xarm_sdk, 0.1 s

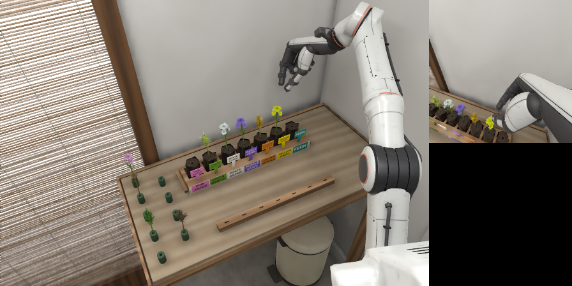R 739 -119 292, -2 44 -90, 100 8 2, 2, tips 22 49 177, 22 83 179, 9 62 105, -14 57 94, -30 56 84. Base. Camera -79 356 918, 70 -19 -68, -33 -94 -8
arm.set_servo_cartesian([739.0, -119.0, 292.3, 178.8, -25.8, 94.9])
arm.set_gripper_position(11)
arm.move_thumb(21.6, 49.3, 176.9)
arm.move_index(22.4, 83.3, 178.5)
arm.move_middle(9.2, 61.5, 105.1)
arm.move_ring(-14.0, 57.1, 93.8)
arm.move_little(-30.4, 55.8, 84.2)
base.move(0.0, 0.0, 0.0)

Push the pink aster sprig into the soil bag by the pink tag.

arm.set_servo_cartesian([725.8, -75.7, 311.4, 179.4, -26.0, 94.6])
arm.set_gripper_position(21)
arm.move_thumb(21.8, 48.2, 176.9)
arm.move_index(22.3, 85.4, 178.6)
arm.move_middle(8.9, 61.5, 104.8)
arm.move_little(-29.5, 55.2, 84.3)
base.move(-0.1, 0.1, 0.0)
